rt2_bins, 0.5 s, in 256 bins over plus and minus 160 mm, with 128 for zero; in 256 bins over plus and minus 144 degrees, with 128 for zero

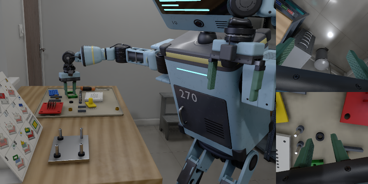R 328 -760 73, -1 0 -100, 100 -8 -1, 37. L 331 277 338, 0 0 -100, 0 100 0, 110. Base. Camera 898 630 491, -59 -76 -26, -80 60 5

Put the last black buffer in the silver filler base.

0 121 119 109 128 128 125 170 128 128 128 128 128 128 0 128 128 128
